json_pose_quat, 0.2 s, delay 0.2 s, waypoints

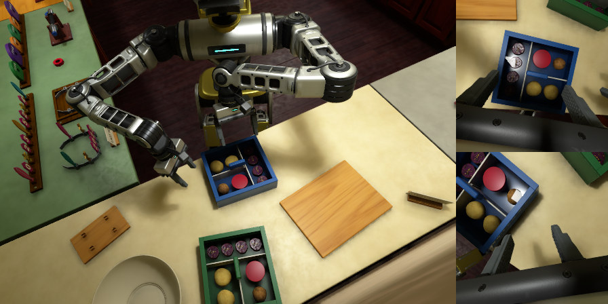R 426 -150 149, 12 32 -94, 94 -34 0, 59. L 331 22 208, 37 11 -92, 30 -95 0, 99. Base. Camera 854 44 940, -54 -7 -84, 1 100 -9
{"right": {"position": [0.426, -0.150, 0.149], "rotation": [0.101, -0.806, -0.566, -0.142], "gripper": 0.059}, "left": {"position": [0.331, 0.022, 0.208], "rotation": [0.029, -0.969, -0.148, -0.193], "gripper": 0.099}, "base": [0.000, 0.000, 0.000]}

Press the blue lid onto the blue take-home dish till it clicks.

{"right": {"rotation": [0.100, -0.804, -0.568, -0.142]}, "left": {"position": [0.329, 0.024, 0.215], "rotation": [0.028, -0.970, -0.151, -0.188]}, "base": [-0.001, 0.000, 0.000]}
